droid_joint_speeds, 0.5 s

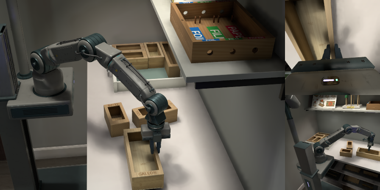R joints 48 58 1 61 -1 61 -138, 514 -491 70, 0 0 -100, 100 2 0, 14. Torso joints 572. Base. Camera 311 -1648 1081, 11 84 -54, 99 -13 0

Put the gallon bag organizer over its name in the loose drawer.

[-0.15, -0.42, -0.04, 0.32, 0.02, 0.09, 0.36, 1.00, 0.000, 0.000, 0.000, 0.000]
